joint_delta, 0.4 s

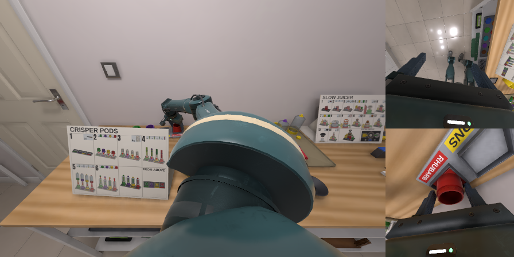R joints 64 65 -84 40 -104 65 -104, 420 -719 45, -4 -34 -94, 100 -9 -1, 69. L joints 129 42 -111 89 117 -97 43, 473 236 385, 0 0 -100, 0 -100 0, 110. Torso joints 426. Base. Head -69 37. Camera 61 -81 569, 29 -75 -60, -93 -36 0

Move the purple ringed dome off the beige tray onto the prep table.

R580557512587460591510501 B500500500 E500500
